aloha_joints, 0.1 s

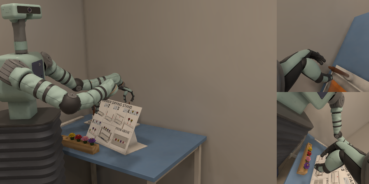R joints 58 31 -57 90 136 -86 -40, 350 26 306, -18 20 -96, -52 81 27, 15, tips 13 20 104, 13 59 105, 6 36 62. L joints 31 39 17 55 40 -73 27, 535 588 216, 0 0 -100, -86 -51 0, 40, tips 13 -13 105, 20 -66 105, 6 -66 105. Torso joints 432. Base. Camera 551 -1570 746, 3 98 -21, 100 -3 -2
[0.544, 0.675, 0.303, 0.957, 0.698, -1.269, 0.472, 0.50, 0.013, -0.013, 0.105, 0.020, -0.066, 0.105, 0.006, -0.066, 0.105, 1.004, 0.533, -0.996, 1.577, 2.382, -1.493, -0.691, 0.19, 0.013, 0.020, 0.104, 0.013, 0.059, 0.105, 0.006, 0.036, 0.062, 0.432, 0.000, 0.000, 0.000]

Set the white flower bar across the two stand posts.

[0.456, 0.661, 0.353, 1.122, 0.670, -1.393, 0.639, 0.61, 0.013, -0.008, 0.105, 0.020, -0.070, 0.105, 0.006, -0.070, 0.105, 1.004, 0.532, -0.996, 1.577, 2.381, -1.492, -0.690, 0.19, 0.013, 0.020, 0.105, 0.013, 0.059, 0.105, 0.006, 0.037, 0.062, 0.432, 0.000, 0.000, 0.000]
